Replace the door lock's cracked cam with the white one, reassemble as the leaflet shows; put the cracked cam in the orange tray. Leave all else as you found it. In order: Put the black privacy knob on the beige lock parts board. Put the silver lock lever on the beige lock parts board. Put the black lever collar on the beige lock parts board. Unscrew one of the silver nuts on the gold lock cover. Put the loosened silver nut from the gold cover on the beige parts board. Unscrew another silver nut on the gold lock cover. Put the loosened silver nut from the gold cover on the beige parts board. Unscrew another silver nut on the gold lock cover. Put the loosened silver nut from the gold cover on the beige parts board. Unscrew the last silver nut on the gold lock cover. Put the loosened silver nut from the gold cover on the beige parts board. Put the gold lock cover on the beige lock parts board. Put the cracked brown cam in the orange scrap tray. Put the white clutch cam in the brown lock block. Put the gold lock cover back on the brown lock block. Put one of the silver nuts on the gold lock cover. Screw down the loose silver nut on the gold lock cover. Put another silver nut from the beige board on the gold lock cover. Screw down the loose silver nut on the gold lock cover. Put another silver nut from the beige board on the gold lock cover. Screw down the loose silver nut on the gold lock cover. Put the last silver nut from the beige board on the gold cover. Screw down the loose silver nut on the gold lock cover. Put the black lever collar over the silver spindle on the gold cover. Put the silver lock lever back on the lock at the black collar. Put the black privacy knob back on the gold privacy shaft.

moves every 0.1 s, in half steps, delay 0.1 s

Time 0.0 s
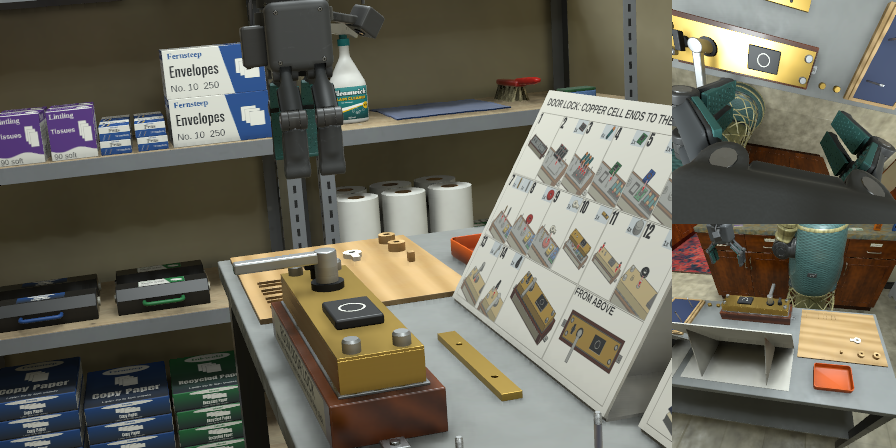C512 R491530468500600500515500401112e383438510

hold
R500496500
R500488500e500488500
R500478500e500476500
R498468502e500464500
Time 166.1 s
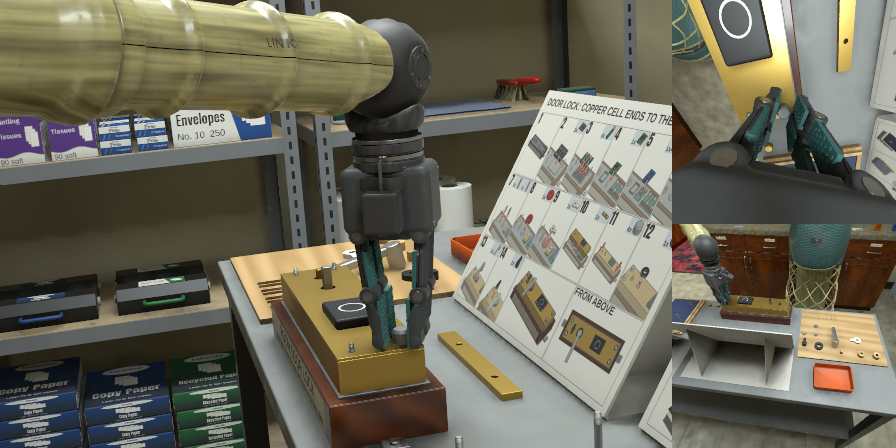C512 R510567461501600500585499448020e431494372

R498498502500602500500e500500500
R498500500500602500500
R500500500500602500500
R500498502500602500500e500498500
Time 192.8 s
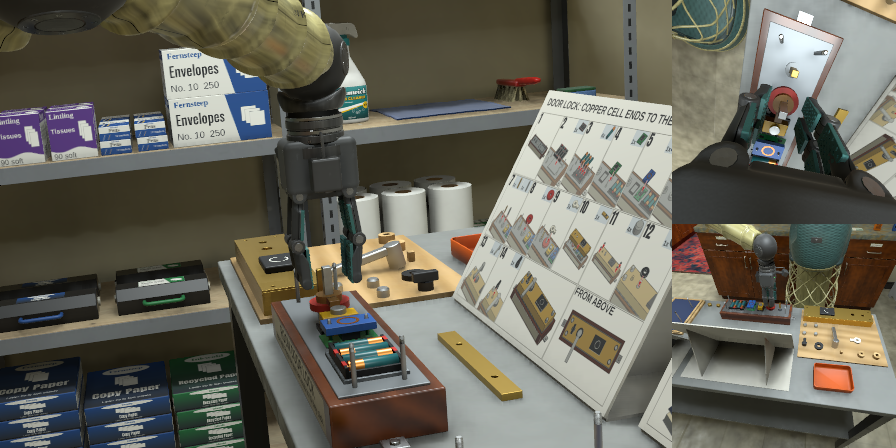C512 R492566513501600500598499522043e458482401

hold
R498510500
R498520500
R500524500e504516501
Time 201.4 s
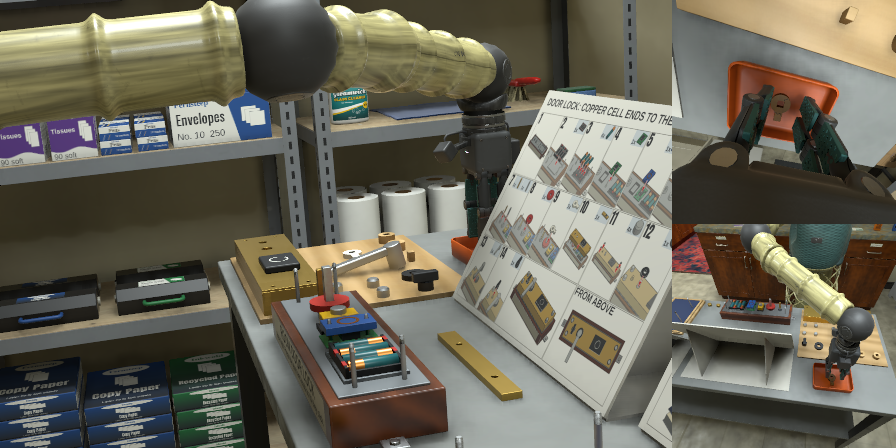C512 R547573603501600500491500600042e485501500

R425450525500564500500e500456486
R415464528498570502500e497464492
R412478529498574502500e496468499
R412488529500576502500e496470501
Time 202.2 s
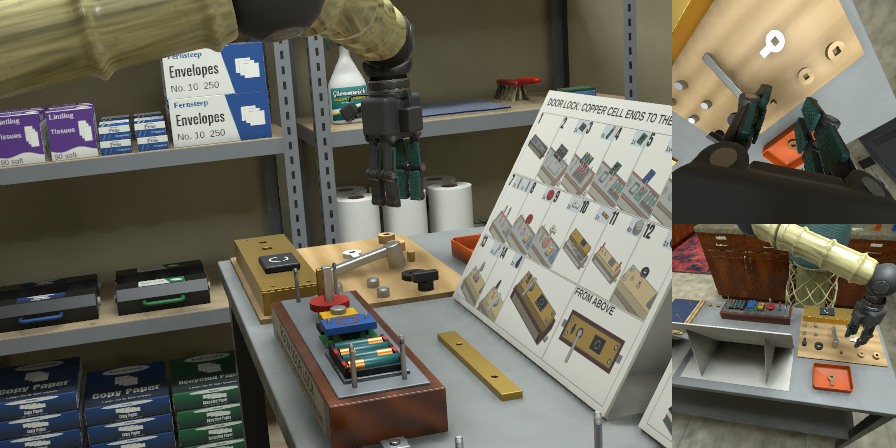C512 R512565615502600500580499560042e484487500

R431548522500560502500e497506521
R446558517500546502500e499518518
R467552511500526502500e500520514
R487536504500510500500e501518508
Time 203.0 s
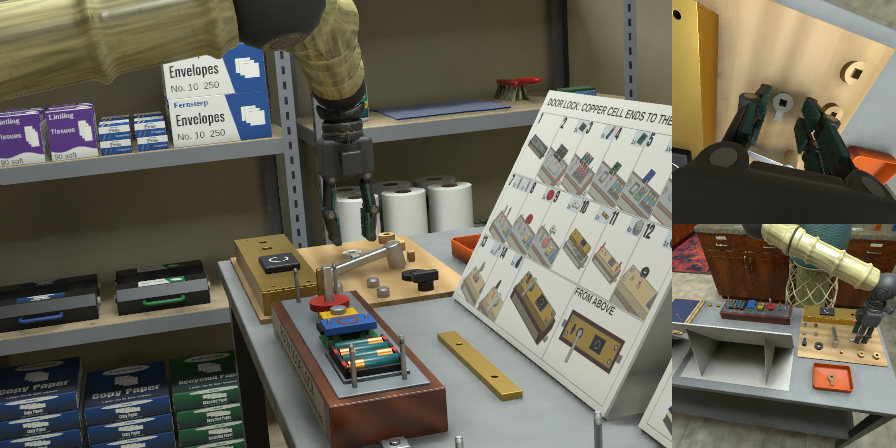C512 R498579620501600500598499522042e483491504

hold
hold
R500512500
R500524498
R498532498
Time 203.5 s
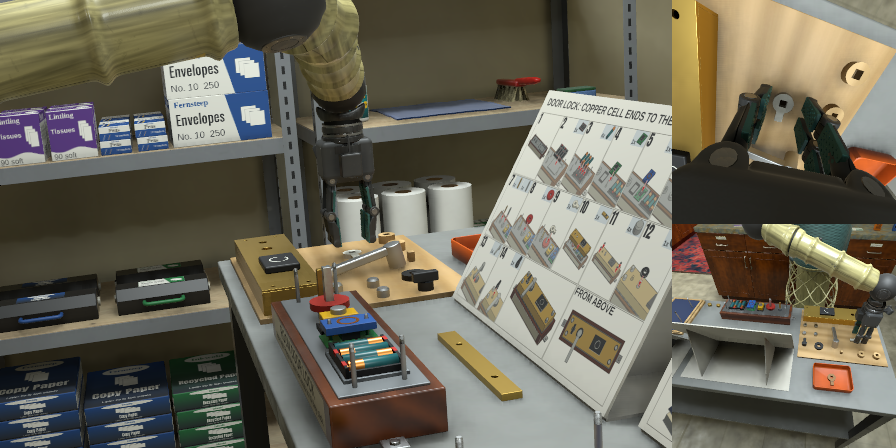C512 R498582619501600500598499522042e484492504

R498528500e502520500
R498516500e502518502
R500506500e500504502
hold
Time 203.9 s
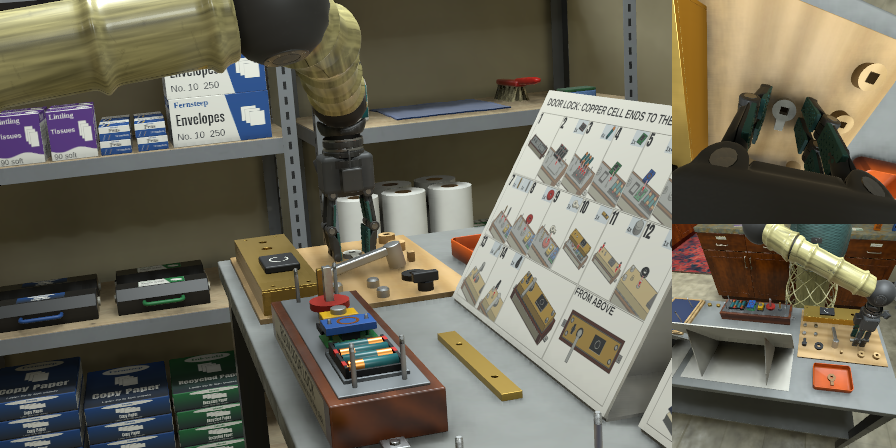C512 R498586619501600500598499522042e484494505

hold
R500498500500500500460
R500498500500500500460
R500498500500500500462
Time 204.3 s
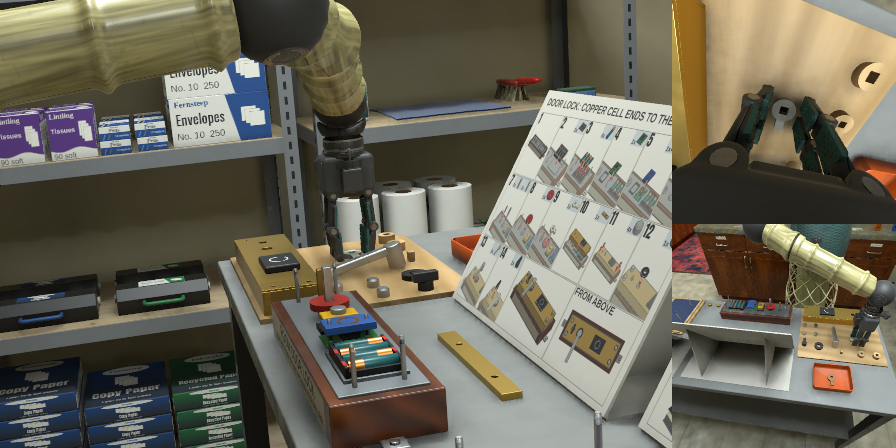C512 R498586619501600500598499522028e484494505

hold
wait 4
R500488498
R499474492
R497452472e503470467
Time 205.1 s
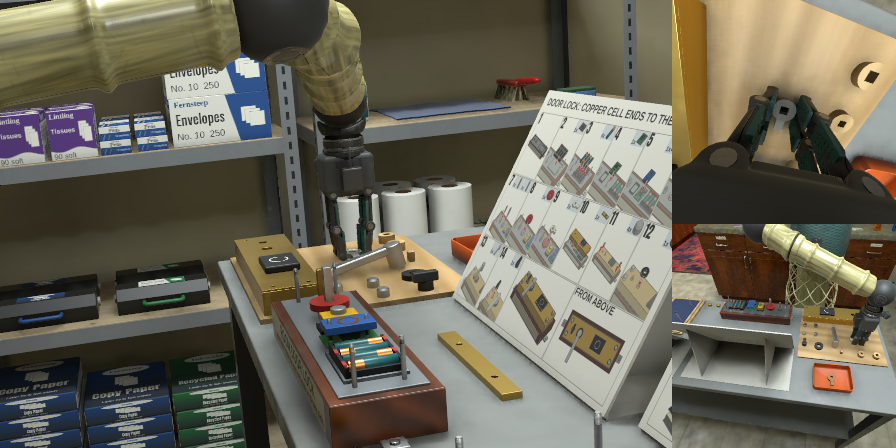C512 R498583619501600500598499522027e484492504

R496438450e505464446
R498436427e506460424
R498440413e503458410
R495446406e500460403
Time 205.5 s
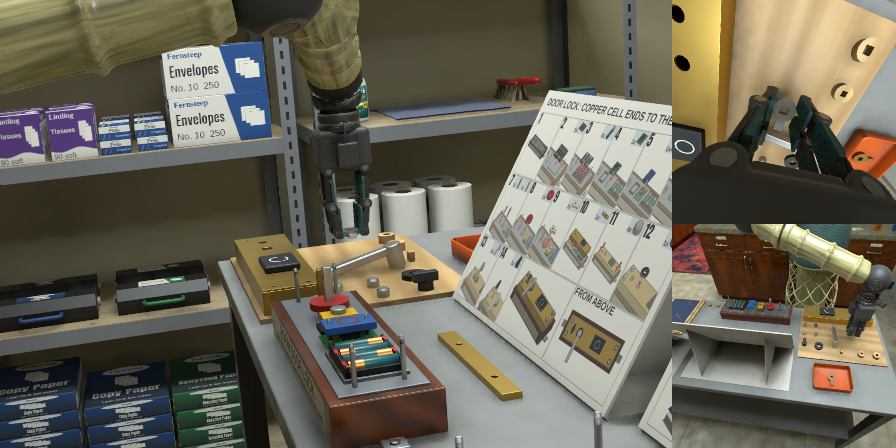C512 R497572607502600500598498522027e485483488

R494450400e496462399
R495456397e492466400
R497460395e489474394
R495466395e485478397
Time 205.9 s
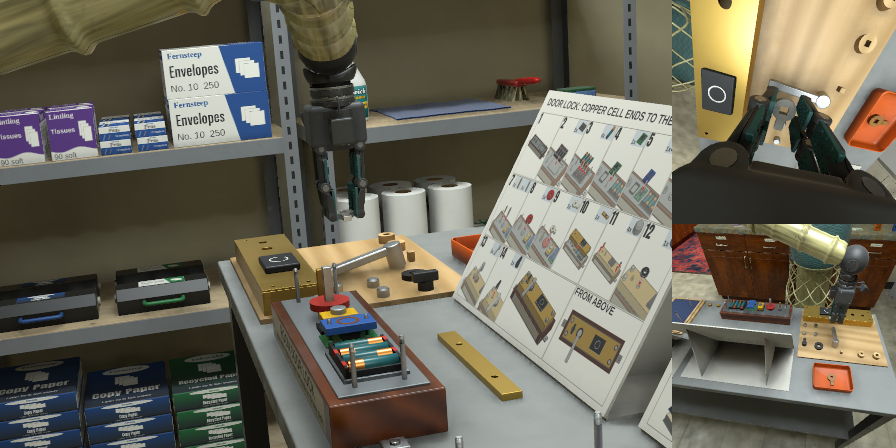C512 R496560583502600501598498522027e483476466

R495468393e479478398
R495470393e475482397
R494474391498500502500e471486395
R494478391e469494396
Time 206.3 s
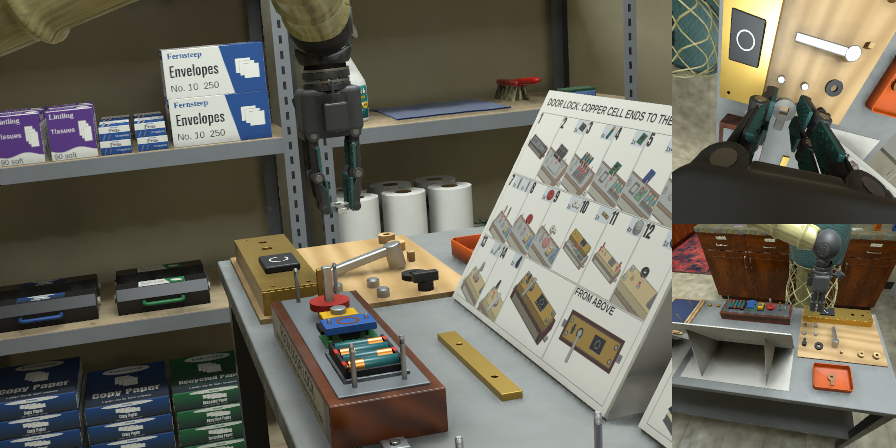C512 R495555563502600501598498522027e477472443

R494480391e465500396
R494484391e459500397
R494490390e452502396
R494498390e451510399
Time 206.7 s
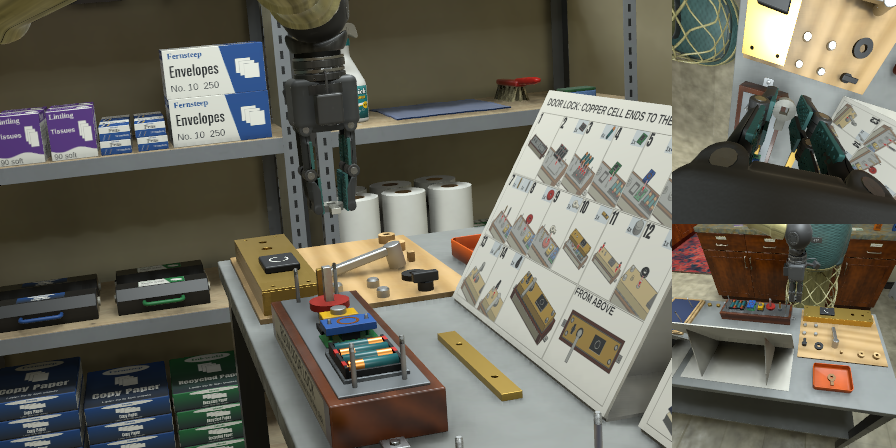C512 R493551539501600501598499522027e468472420

R496508391e449516403
R496524403e454522416
R495536422e463526435
R496536454e479522461
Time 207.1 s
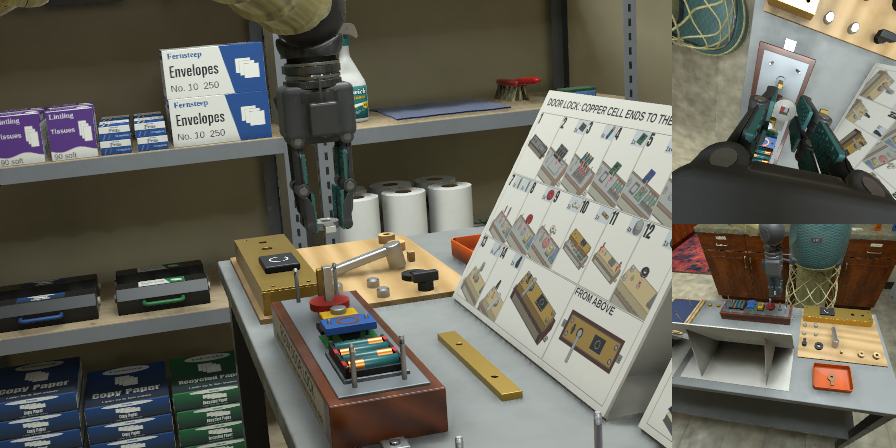C512 R492554517501600501598499522027e458477402

R499528482
R499516496
hold
hold
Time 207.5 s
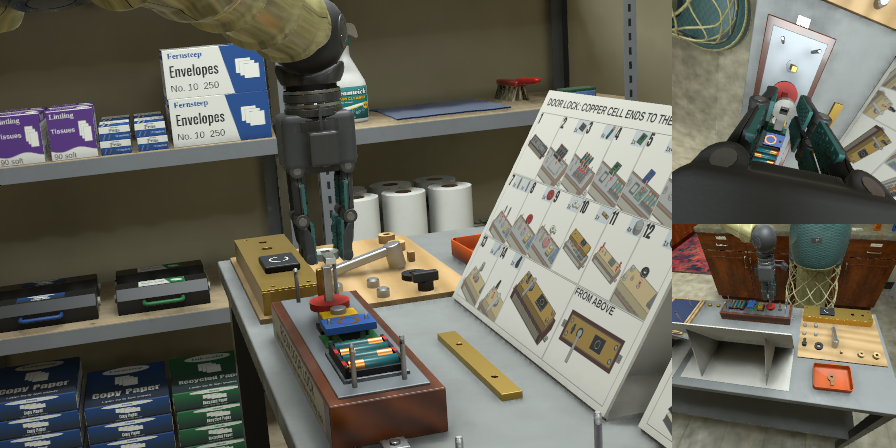C512 R492559513501600500598500522027e457479400

hold
R500500502
R500504502
R500508502500498500500
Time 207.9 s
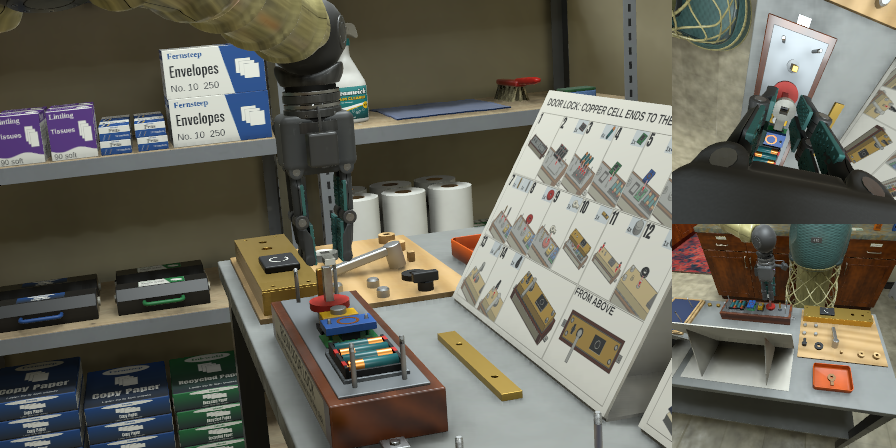C512 R492559513501600500598499522027e457479400

R500512502
R500512500
R500512500
R500510500
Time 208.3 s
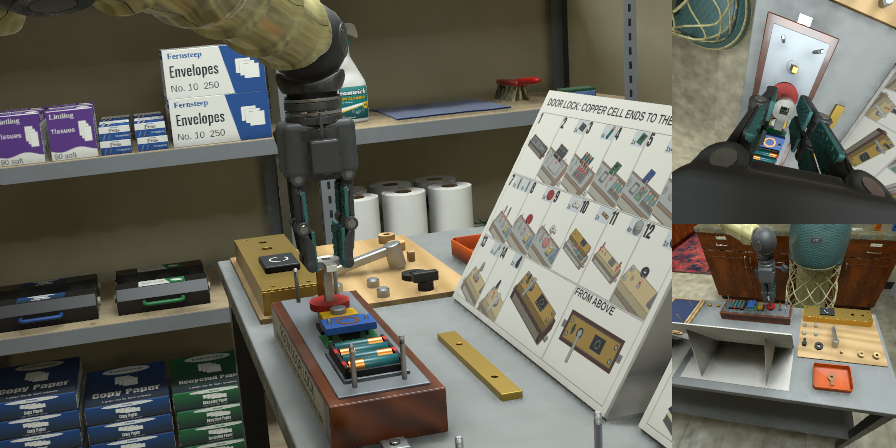C512 R492562513500600500597500523027e458480400

R500510502
R500512502
R498512500
R498510500
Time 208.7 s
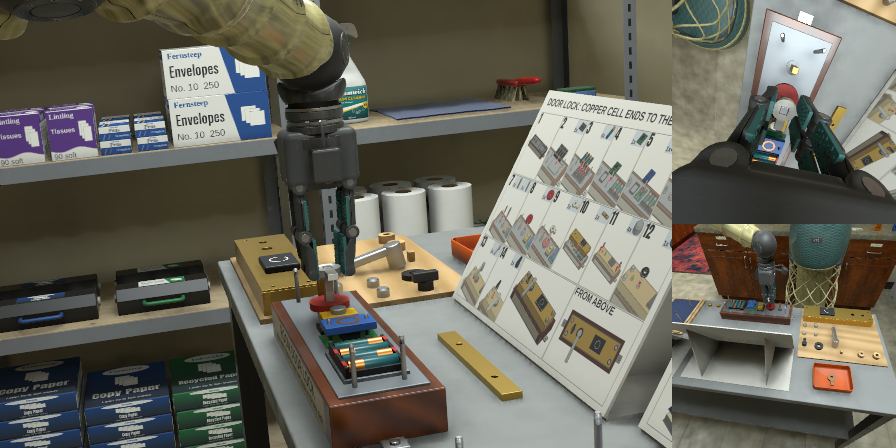C512 R492564513501600500597500523027e458480401

R498510500
R500510502e502508500
R500510502e502508500
R500510500e502508502
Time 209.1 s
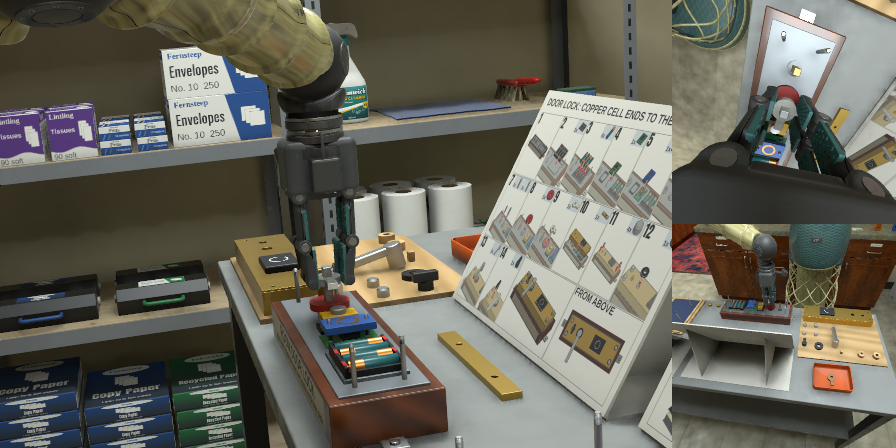C512 R492567513500600500597500523027e458482401

R500510500e502506502
R500512500e502506502
R498512502e502506502
R498512502e502506502
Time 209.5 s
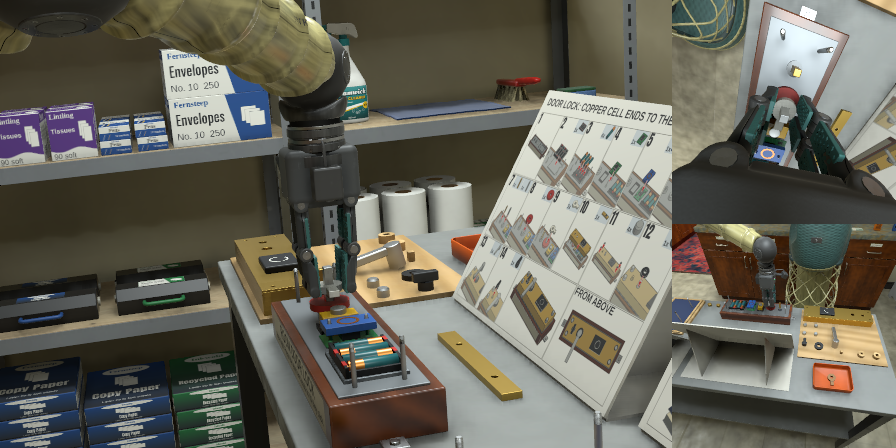C512 R492569513501600500597500523027e459483401

R500510500e502506502
R500510500
hold
hold
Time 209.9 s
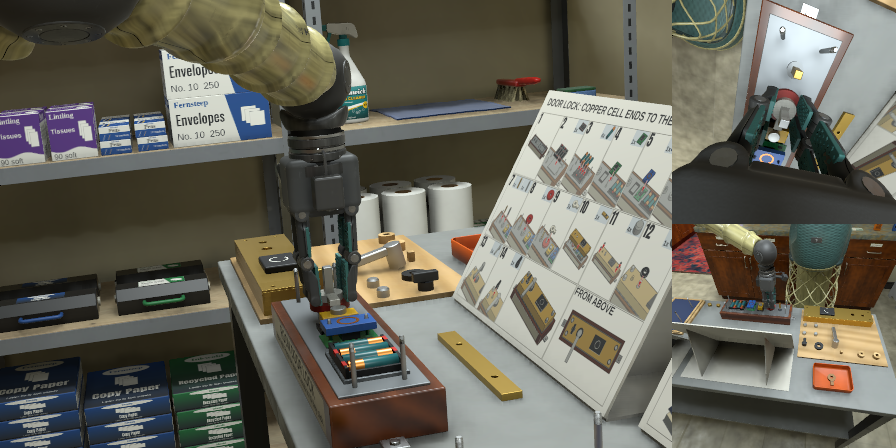C512 R492571513501600500597500523027e459484401

R500502500500500500515
hold
hold
hold
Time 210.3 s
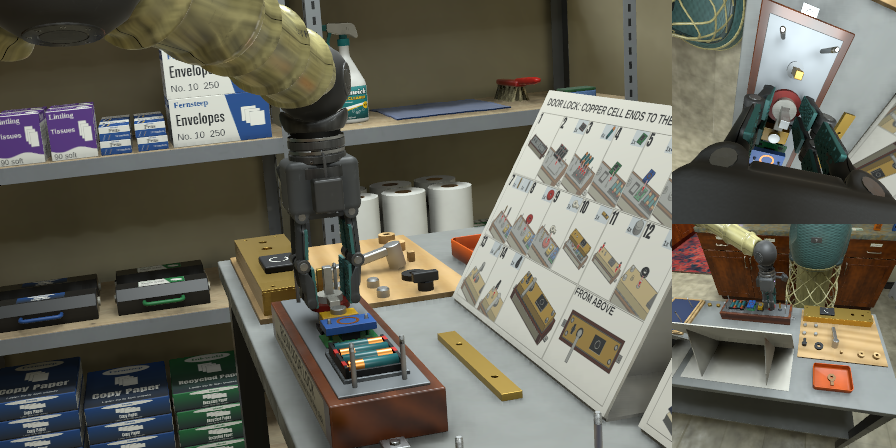C512 R492572513501600500597499523043e459484401

hold
R498488502
R499474504
R495454517
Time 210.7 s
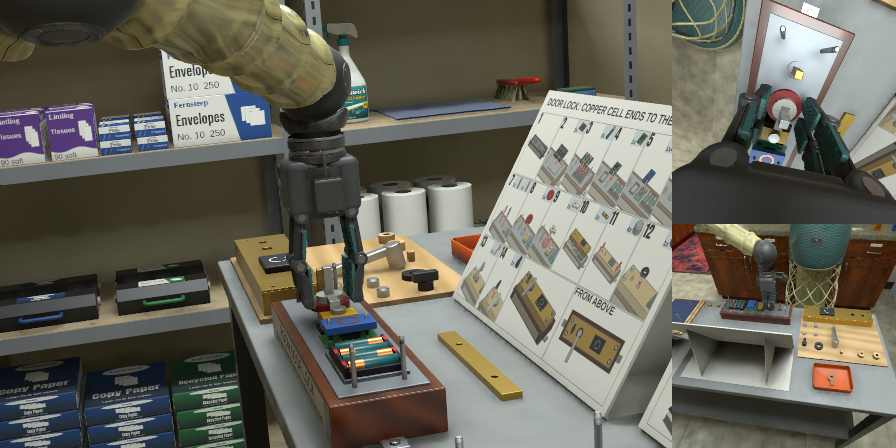C512 R492570513501600500597499523043e459483401

R488440538500500500540e510472525
R481442566498500500540e526470548
R474454587498500500540e538468573
R472468602500500500537e543470586
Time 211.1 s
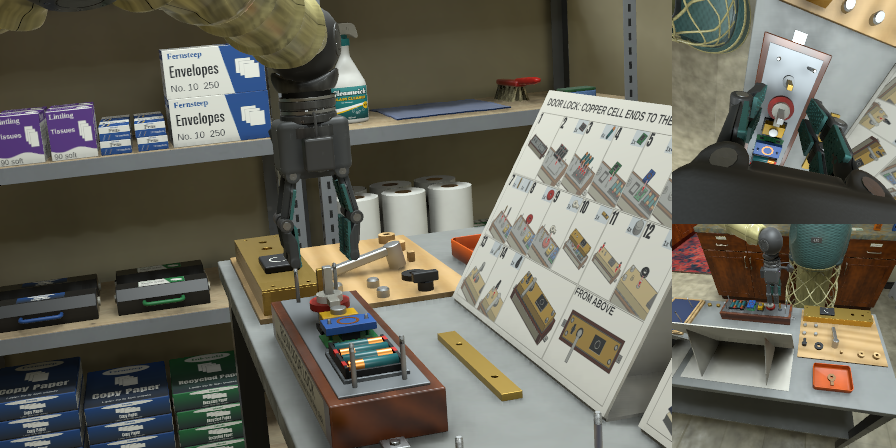C512 R488557526501600499597499523085e464476411

R471480606e544478592
R469490606e543482598
R469498606e539486601
R469504606e535492602
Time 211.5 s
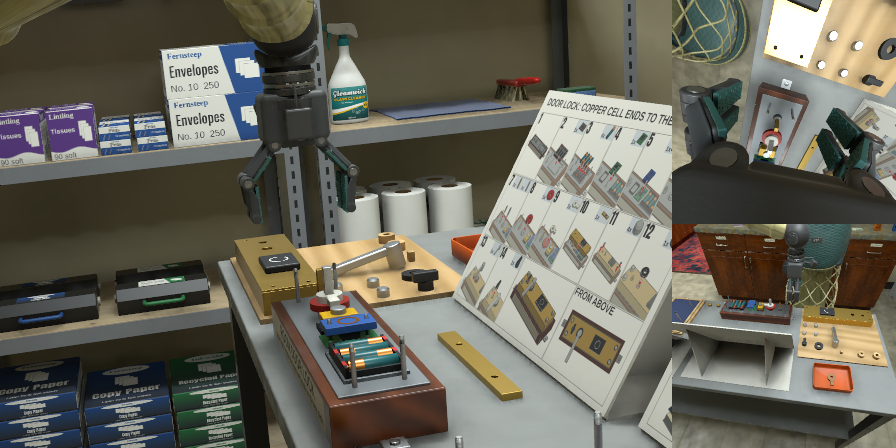C512 R482555549501600499597499523103e473471432

R467510607e533498604
R469516605e530502607
R468524603e526508605
R470532600502502500500e521514604
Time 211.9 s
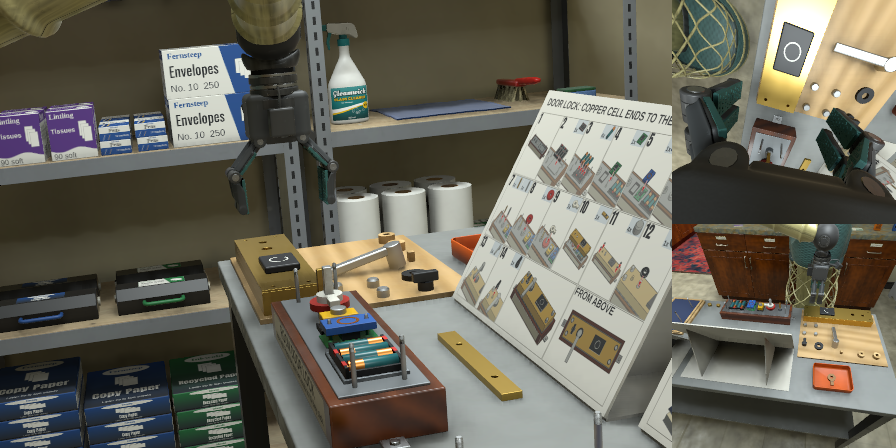C512 R476557569501600499597500523103e480471456

R471542596e519522600
R477554581e515530589
R482560564e512534571
R490552536e509532541
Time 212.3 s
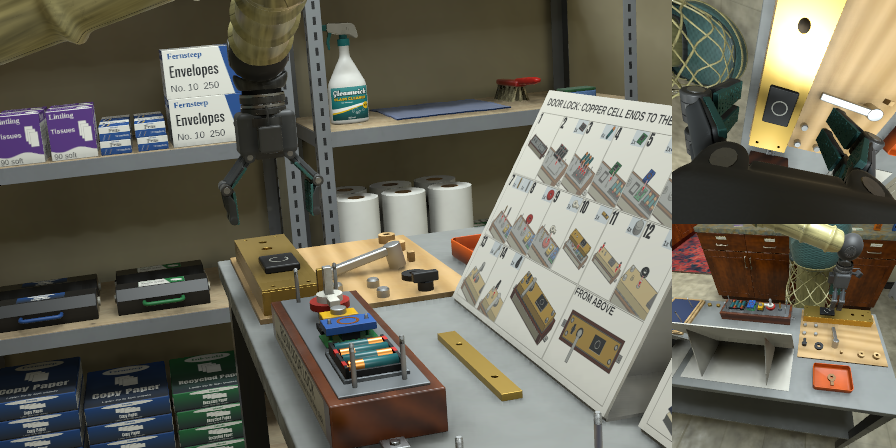C512 R470567588501600499598500522103e484477476

R496536515
R500520502
hold
hold
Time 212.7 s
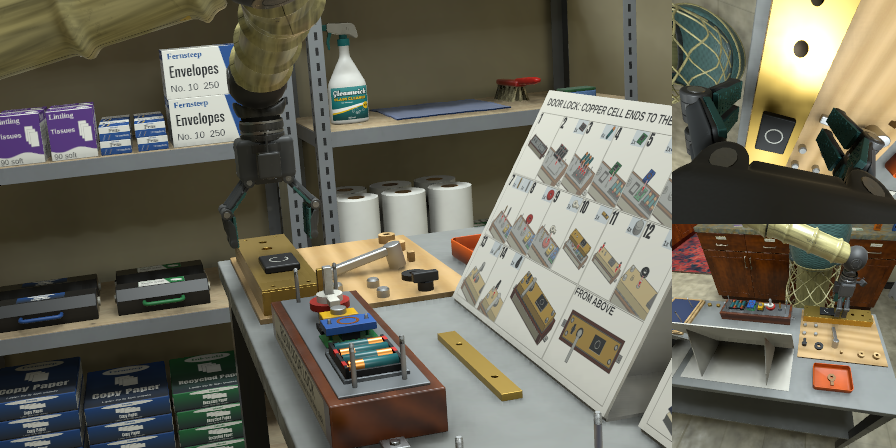C512 R470574592501600500598499522103e484480478

hold
R500510498
R500522498
R500534500
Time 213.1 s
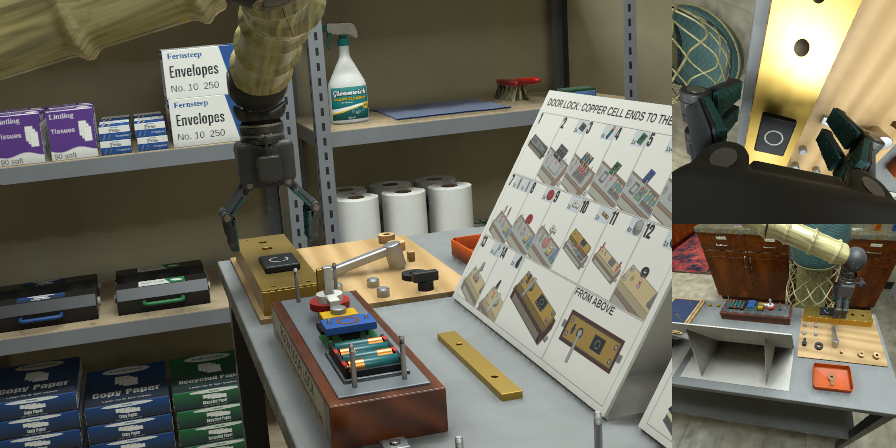C512 R470576591501600500598499522103e484481478

R500542500e505526505
R498538500e505526505
R500530500e504520501
R500514500
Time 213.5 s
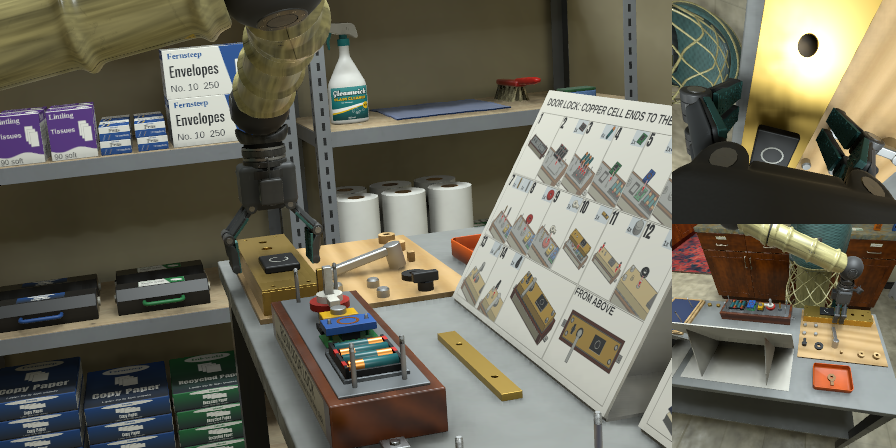C512 R470585591501600500598499522103e485486480

hold
hold
R500500500500500500460
R500500500500500500460
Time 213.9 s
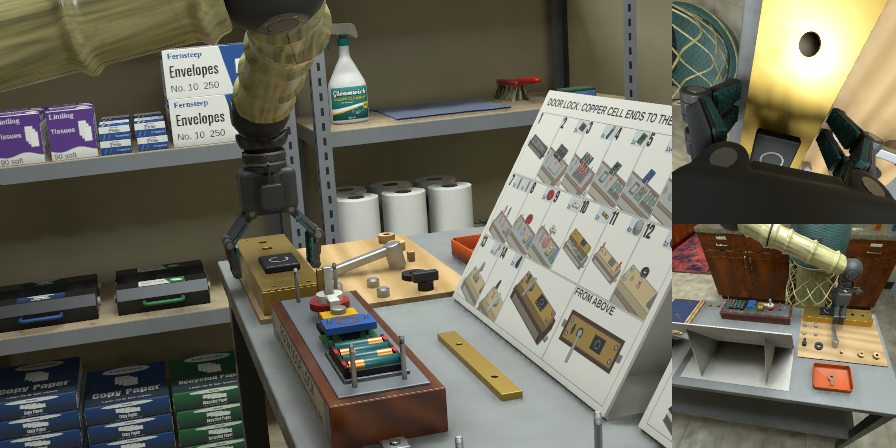C512 R470585591501600500598499522100e485486480

R500500500500500500460
R500500500500500500460
R500500500500500500490
R500500500500500500490
R500500500500500500490
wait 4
R500486500
R500470500
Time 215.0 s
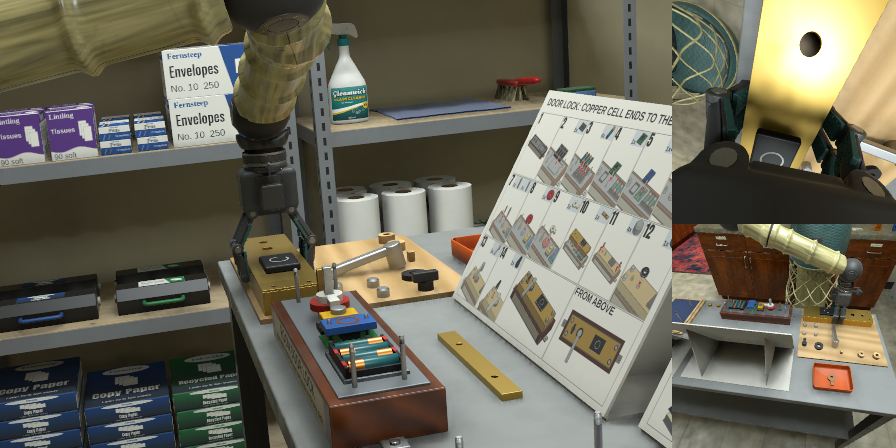C512 R470585591501600500598499522082e485486479

R501446494e495472483
R505426483e493464469
R512418460e489456445
R518422436e485456423
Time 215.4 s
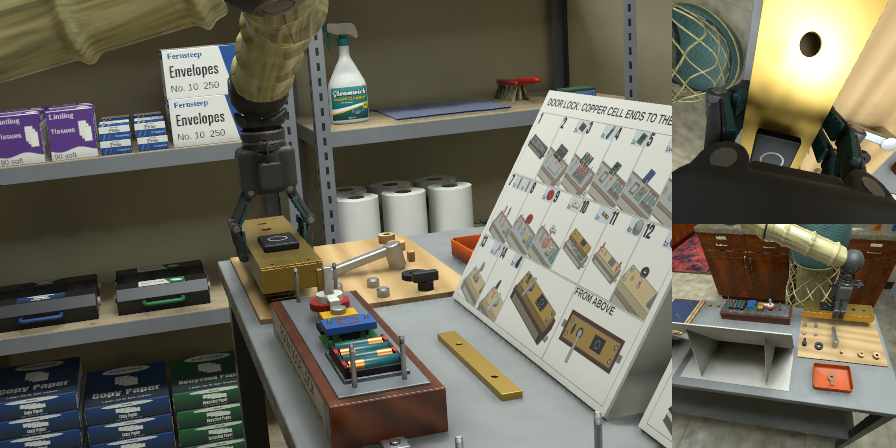C512 R470572589501600500598499522082e484478472

R521430419e483462408
R524436411e480470402
R527444406e475474397
R527450404e471480399
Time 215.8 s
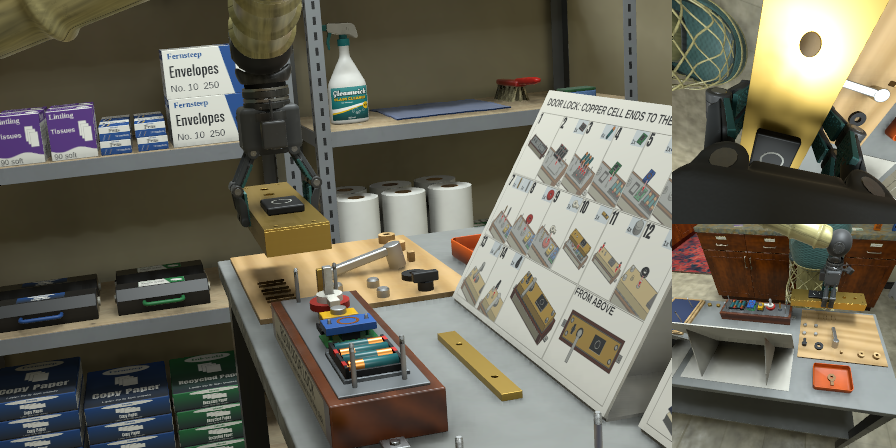C512 R475558571501600501598499522082e479471451

R526456402e467484400
R528458402e465490398
R528462400e461494399
R530464398e455494402
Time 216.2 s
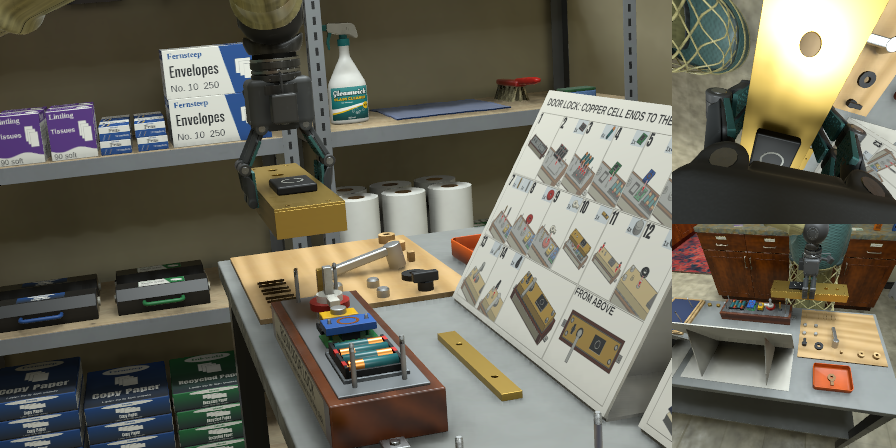C512 R481549550501600501598499522082e471469429

R528468398e454500404
R528472398e452508407
R529476396
R531482394
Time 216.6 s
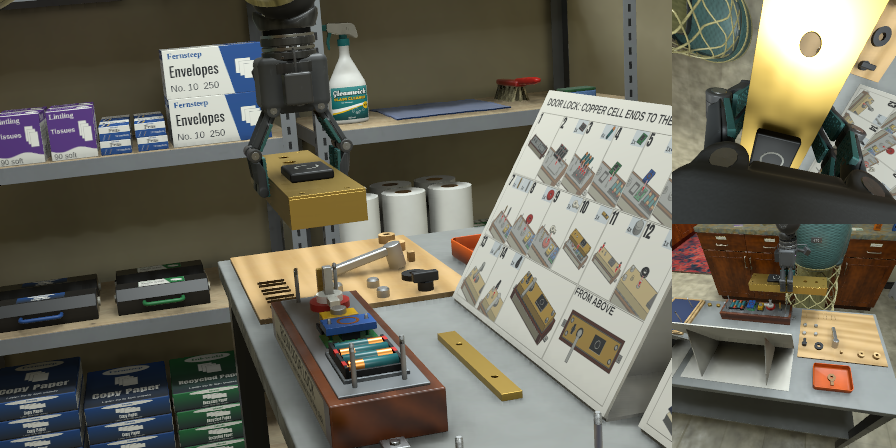C512 R488542525501600500598499522082e460470408

R529488394e446520418
R529496396e446528422
R527514404e450530429
R523530421
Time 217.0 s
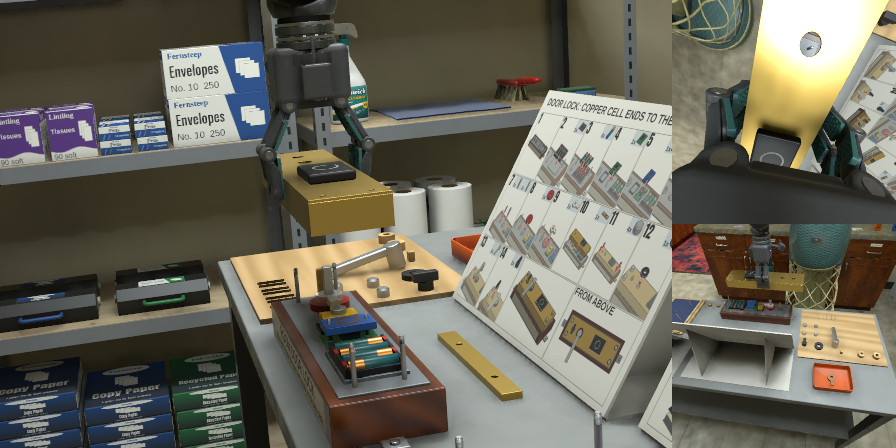C512 R493541505501600501598499522082e448476391

R514550451
R506566477
R501578494e508534497
R500580500e512536502
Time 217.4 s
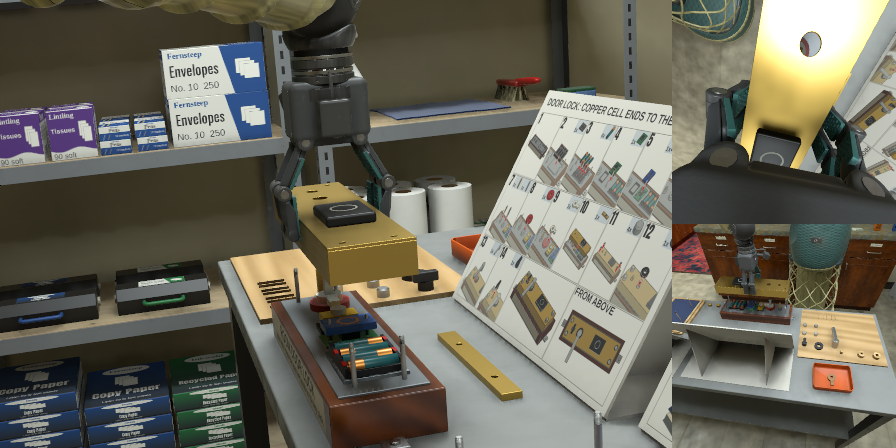C512 R496554495500600500598500522082e446482387

R498562500
R498536500
R498514502
hold
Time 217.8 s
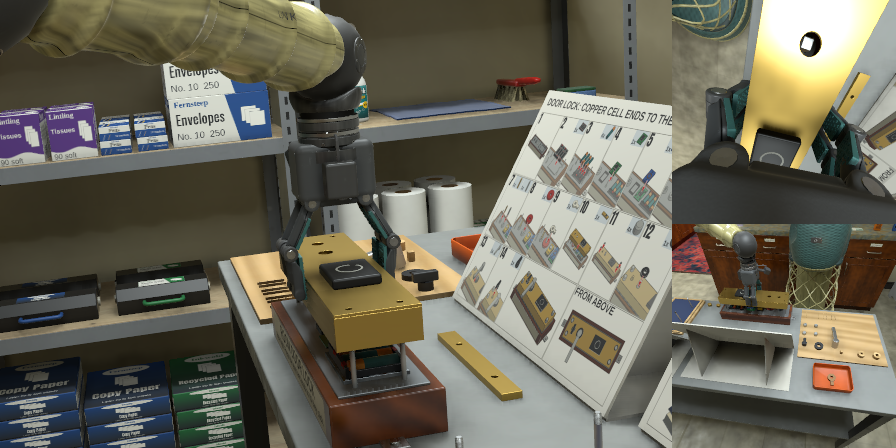C512 R496566495500600500598500522082e448486387

hold
R498496500
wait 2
R498496502
R498496502
